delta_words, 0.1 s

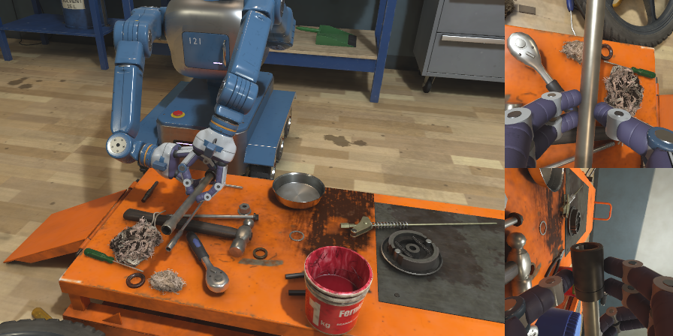R -98 563 878, 96 13 -27, 16 -98 9, 26, tips 0 -22 146, 12 21 147, -12 21 147. L -119 541 763, -39 87 -29, -91 -32 25, 10, tips 0 12 143, 12 -14 146, -12 -15 146. Camera 885, 1 53 85, 100 -1 0

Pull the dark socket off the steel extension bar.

R right 0 close 19t500538476i500470485m500469485 L right 1 up 2 ccw 1 close 10t500465477i500533481m500535479
